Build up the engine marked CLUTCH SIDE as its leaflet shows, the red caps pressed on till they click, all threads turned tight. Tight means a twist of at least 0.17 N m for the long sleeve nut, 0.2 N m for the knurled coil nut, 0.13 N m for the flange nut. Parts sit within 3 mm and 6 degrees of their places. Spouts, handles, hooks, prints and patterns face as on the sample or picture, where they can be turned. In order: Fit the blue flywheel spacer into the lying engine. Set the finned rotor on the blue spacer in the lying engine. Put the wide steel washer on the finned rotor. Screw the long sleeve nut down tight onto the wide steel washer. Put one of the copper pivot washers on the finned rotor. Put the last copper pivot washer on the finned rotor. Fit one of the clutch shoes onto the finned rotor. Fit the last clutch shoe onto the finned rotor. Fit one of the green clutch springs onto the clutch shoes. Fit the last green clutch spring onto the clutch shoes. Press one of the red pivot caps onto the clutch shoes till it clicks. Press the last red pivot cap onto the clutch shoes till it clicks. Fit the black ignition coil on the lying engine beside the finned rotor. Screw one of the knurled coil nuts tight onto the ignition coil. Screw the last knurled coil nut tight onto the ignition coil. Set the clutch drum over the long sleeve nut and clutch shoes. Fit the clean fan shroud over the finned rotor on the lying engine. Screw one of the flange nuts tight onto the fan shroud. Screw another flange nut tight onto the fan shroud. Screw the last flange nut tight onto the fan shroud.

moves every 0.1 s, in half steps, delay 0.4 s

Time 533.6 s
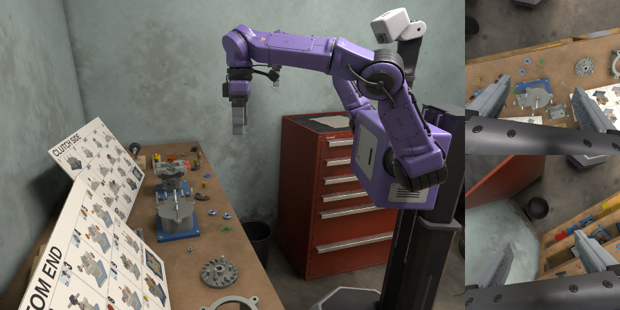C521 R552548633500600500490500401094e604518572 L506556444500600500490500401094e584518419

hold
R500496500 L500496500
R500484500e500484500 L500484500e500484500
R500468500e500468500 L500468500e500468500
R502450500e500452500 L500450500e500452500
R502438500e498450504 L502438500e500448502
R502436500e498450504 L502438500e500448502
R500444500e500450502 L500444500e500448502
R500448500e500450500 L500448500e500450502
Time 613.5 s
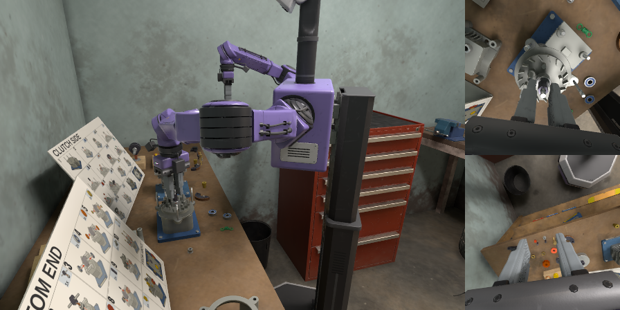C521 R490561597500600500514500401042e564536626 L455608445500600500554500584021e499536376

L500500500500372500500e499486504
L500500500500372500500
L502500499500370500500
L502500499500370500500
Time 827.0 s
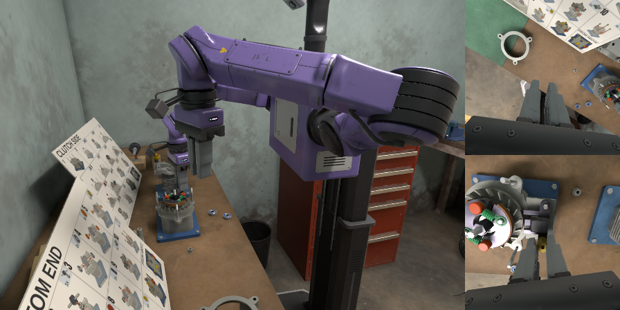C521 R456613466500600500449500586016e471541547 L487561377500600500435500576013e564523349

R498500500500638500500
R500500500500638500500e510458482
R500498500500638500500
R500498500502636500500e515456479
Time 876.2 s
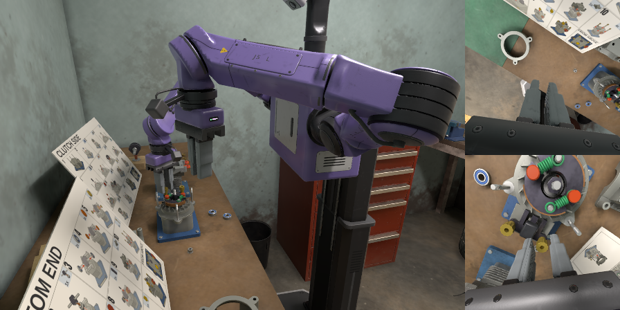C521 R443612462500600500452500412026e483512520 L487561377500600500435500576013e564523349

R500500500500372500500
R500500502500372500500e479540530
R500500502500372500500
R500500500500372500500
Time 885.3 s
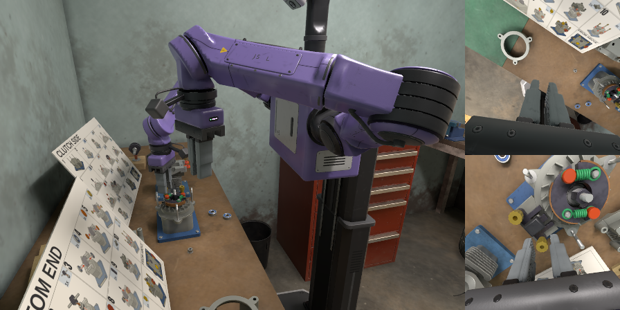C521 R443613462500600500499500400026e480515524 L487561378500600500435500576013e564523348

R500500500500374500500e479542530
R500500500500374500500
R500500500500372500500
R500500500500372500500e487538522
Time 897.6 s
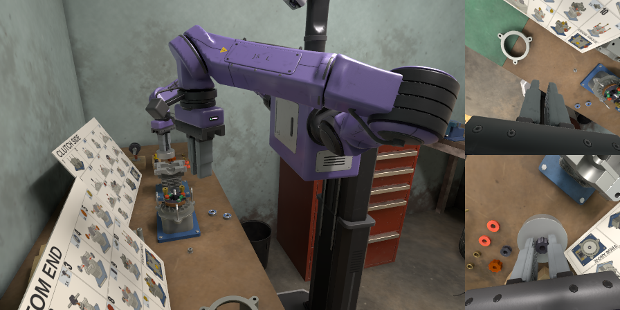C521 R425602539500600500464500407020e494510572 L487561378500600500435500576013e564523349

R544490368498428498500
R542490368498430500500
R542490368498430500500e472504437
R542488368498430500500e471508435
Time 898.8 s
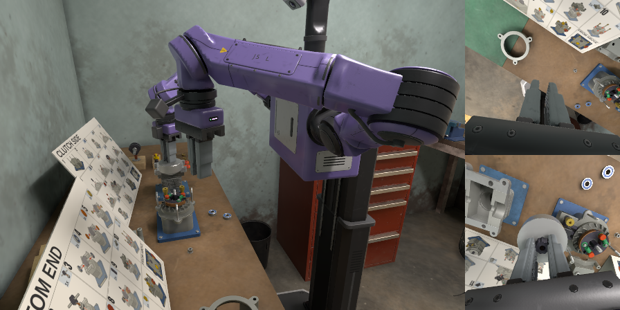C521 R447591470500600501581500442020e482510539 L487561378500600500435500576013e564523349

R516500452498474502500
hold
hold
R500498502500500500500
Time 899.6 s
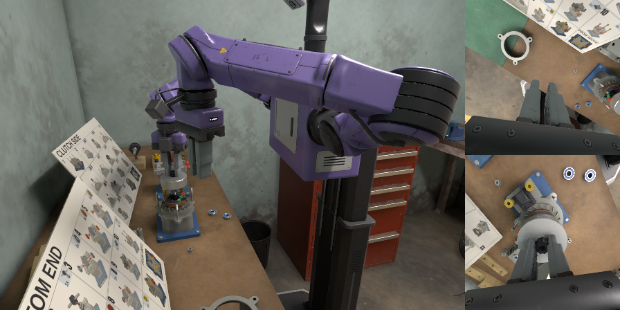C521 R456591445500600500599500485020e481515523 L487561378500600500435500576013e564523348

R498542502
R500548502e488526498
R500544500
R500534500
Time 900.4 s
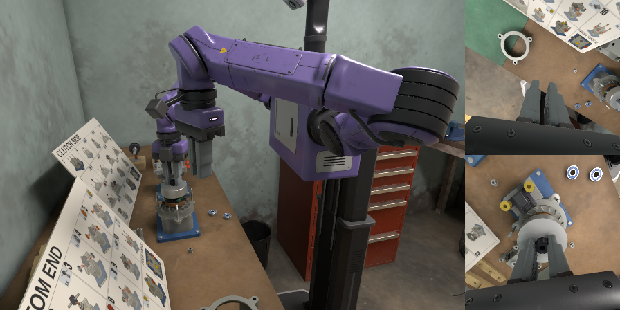C521 R455599445500600500599500485020e479519522 L487561378500600500435500576013e564523349

R498514500
R500506500
hold
hold
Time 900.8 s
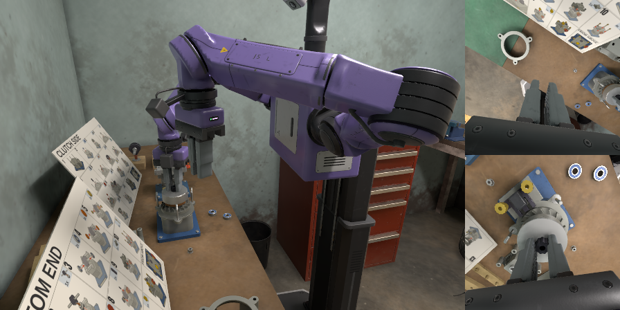C521 R455605445500600500599500485020e478521521 L487561378500600500435500576013e564523349

hold
R500502500500500500510
hold
hold
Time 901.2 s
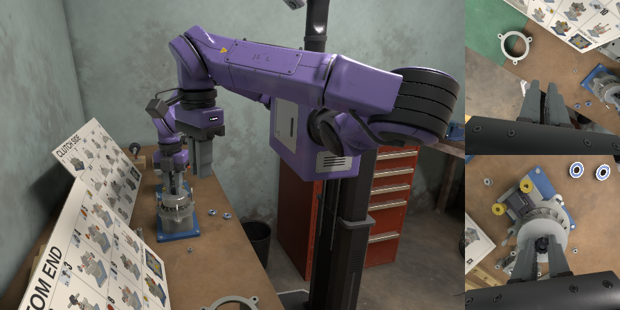C521 R455606445500600500599500485020e478522521 L487561378500600500435500576013e564523349

hold
hold
hold
R501474506 L501516496500484500500
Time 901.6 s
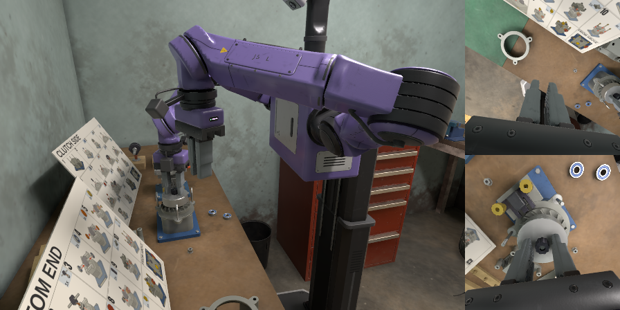C521 R455606445500600500599500485030e478522521 L487561377500600500435500576013e564523349

R500450518500498500500 L500534490500464500500
R498430547500492500500e507464557 L500562482500438500500
R498430579500486500500e506464587 L499578477500418500500
R496436607500482498500e508468610 L497592475500404500500
R497444622500480498500e516472620 L497596475500398500500
R498450628500480498500e521480623 L497598473500396500500
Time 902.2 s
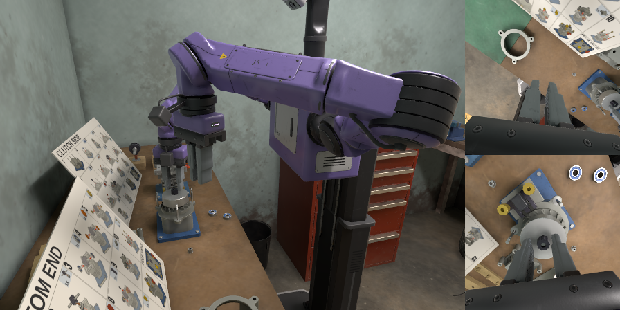C521 R455601447499600500599500486030e478520522 L487565376500600500426500567013e564524348

R498450628502480500500e530488623 L498600471500396500518
R498450626502480500500e534496620 L498600469500398500500
R498450626502480498500e541502615 L498600469500398502500
R496452628502480498500e546508612 L498598471498396502500
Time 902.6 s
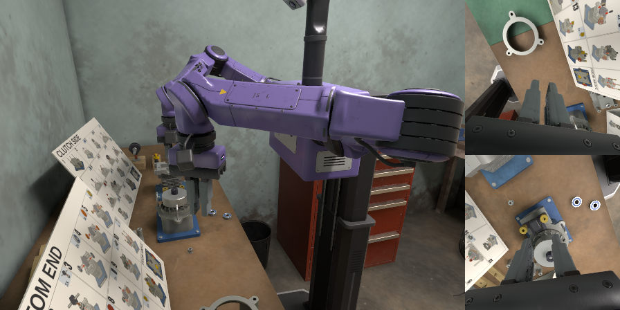C521 R454589468500600499600500498030e481513545 L486583371500600500400500508013e566531346

R496452628502480498500e551516607 L498600471498396500500
R498452628502480498500 L498598471500398500500
R498452628502478498500 L498592471500404500500
R498450626502478498500 L499576477500420502500
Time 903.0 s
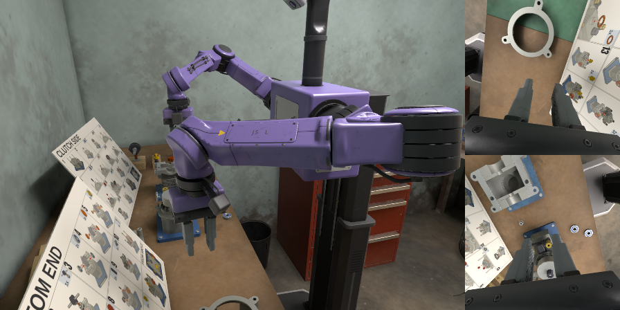C521 R454580490499600499599501510030e488513566 L486601366500600500415500447031e566535345

R496450626502480500500 L500558482500438502500e484506501
R496452626502480500500 L500534490500464502500e494508499
R497454620502480498500
R497462602502484498500 L500502500500496500500
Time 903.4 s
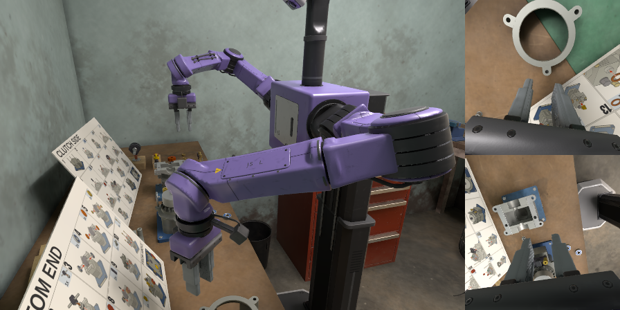C521 R453572510500600499598501521030e496516580 L485616361501600500454500411031e564535345

R498470577502488498500
R498484547
hold
hold
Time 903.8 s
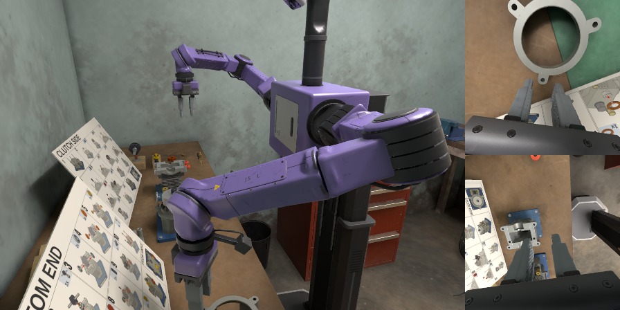C521 R453563533500600499594501534030e508524595 L485622360500600500474500403031e562536345

R500500500500500500500
hold
hold
hold
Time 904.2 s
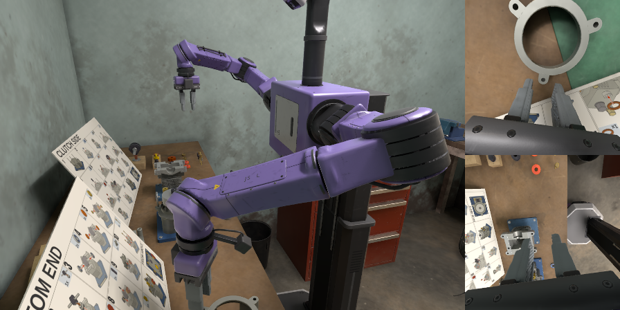C521 R453561539500600500593500536030e510525597 L485622360500600500474500403031e562536345

hold
L498514500
L498530500
L500544500
L500546500
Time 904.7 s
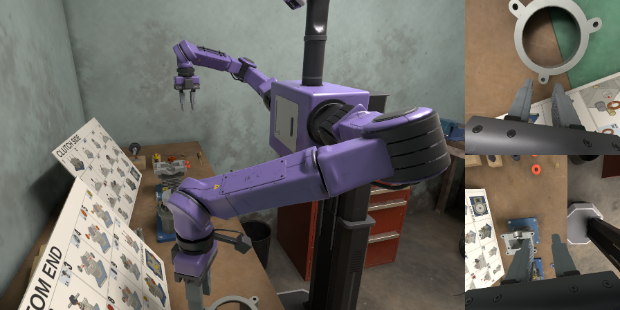C521 R453561539500600500593500536030e510526597 L485622360500600500474500403031e562536345

L500540498
L500530500
L500518500
hold
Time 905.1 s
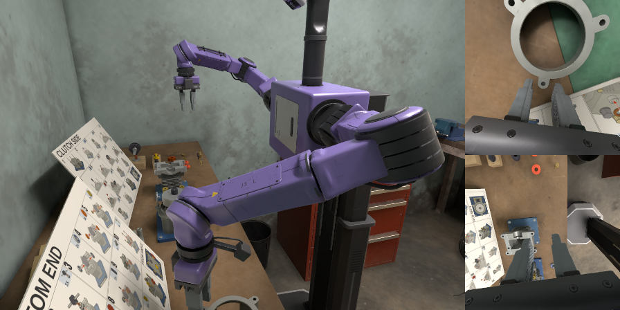C521 R453561539500600500593500536030e510526597 L485628360500600500474500403031e559536345

hold
hold
L500500500500500502469
hold
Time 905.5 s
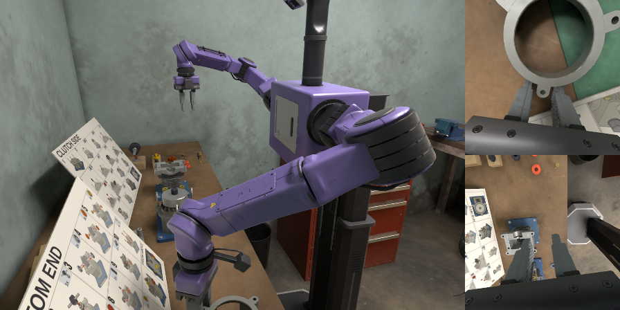C521 R453561539500600500593500536030e510526597 L485632360500600500474500403031e557536346

hold
hold
hold
hold
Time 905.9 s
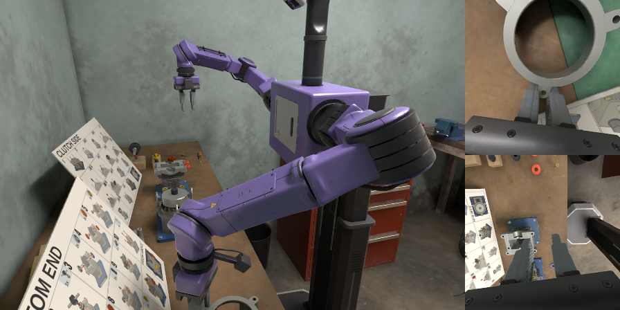C521 R453561539500600500593500536030e510526597 L485632360500600500474500403016e557536345

L500478500
L500454500e525498497
L500420502e533496497
L498400508e529488500
L485396532e503470507
R500500502 L472406557e472448517
L456430585498500498500e437432528
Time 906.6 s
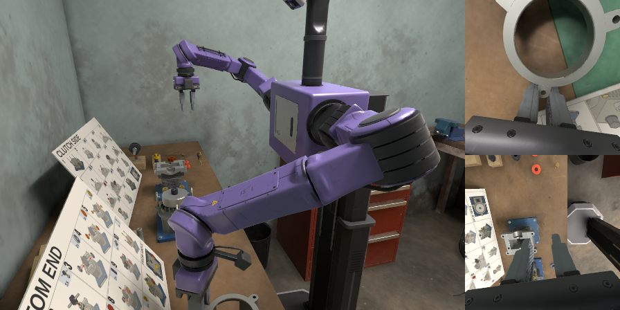C521 R453561539500600500593500536030e510526597 L485628359499600500474500403017e561536345

L448452602e418430538
L444468611500500498500e409438544
L444470613e410446551
L442470611e412452557
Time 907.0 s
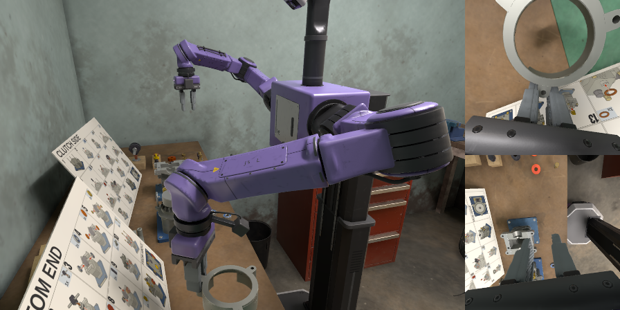C521 R453561539500600500593500536030e510526597 L482611366499600500474500403017e558529347

L442470611e416460562
L442470612e419466567
L442470612500498500500e422470570
L442470612e425476574
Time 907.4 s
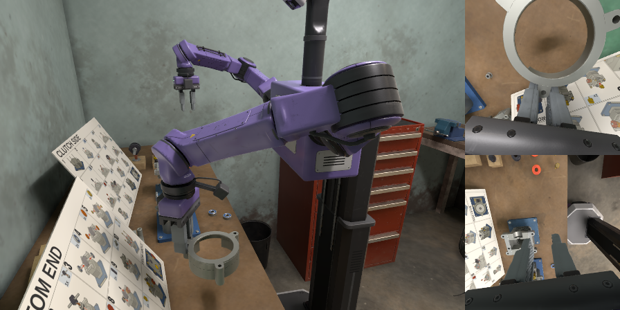C521 R452561539500600500593500536030e510525597 L472605385500600499475499403017e542518356

L442470612e429482577
L442472612
L442472612
L442476612
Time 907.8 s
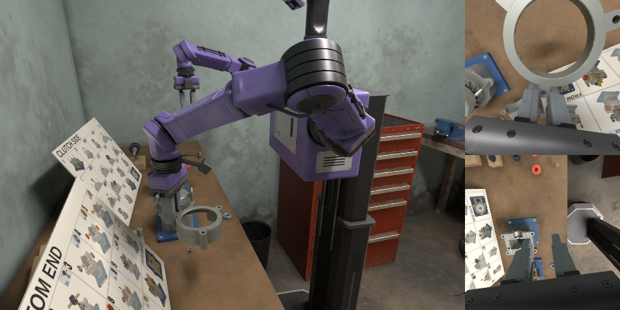C521 R453561539500600500593500536030e510526597 L462599404500600499475499403017e528513368

L442482612e441510588
L442492611502498502500e441522588
L443502607
L453514588
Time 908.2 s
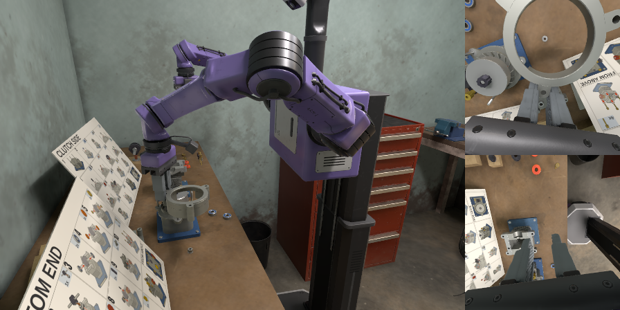C521 R453561539500600500593500536030e510526597 L452595424501600499476499403017e516511383

L464522566
L480518537
hold
L498502500500500500500
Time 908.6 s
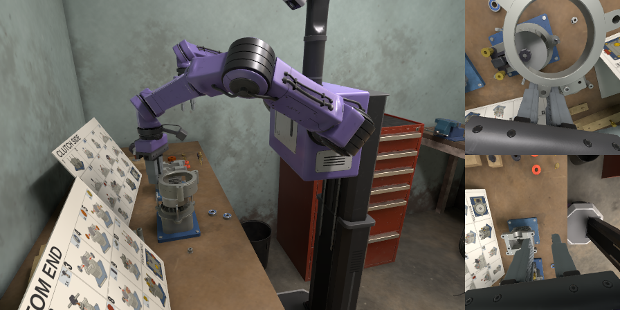C521 R453561539500600500593500536030e510526597 L442594443500600500476500403017e507515399

hold
hold
L500506500
L498514500500502498500
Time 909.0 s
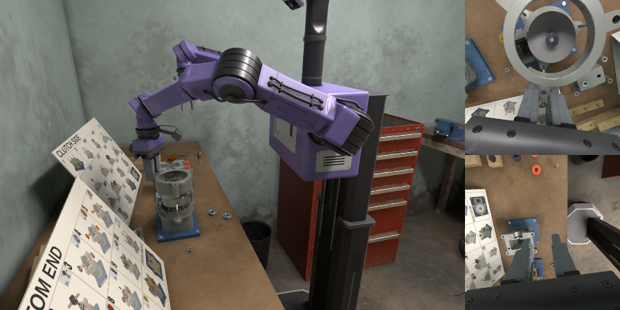C521 R452561539500600500593500536030e510526597 L438597450499600500476500403017e504517403

L500520498
L500522498
L500522498
L500522500
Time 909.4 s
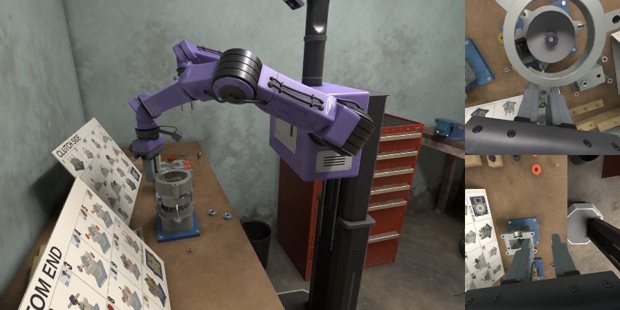C521 R453561539500600500593500536030e510526597 L438598450499600500476500403017e504518404

L500520500
L502518500
L502512498
hold
